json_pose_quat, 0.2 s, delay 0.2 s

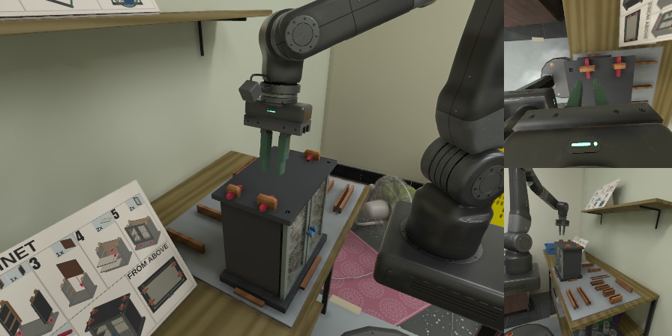R 375 232 348, 0 14 -99, 100 0 0, 20. Base. Camera 146 674 614, 46 -75 -48, -85 -52 -2
{"arm": {"position": [0.375, 0.232, 0.348], "rotation": [0.052, -0.704, -0.706, -0.051], "gripper": 0.020}, "base": [0.000, 0.000, 0.000]}

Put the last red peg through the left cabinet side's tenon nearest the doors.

{"arm": {"position": [0.375, 0.232, 0.382], "rotation": [0.052, -0.704, -0.706, -0.050]}}
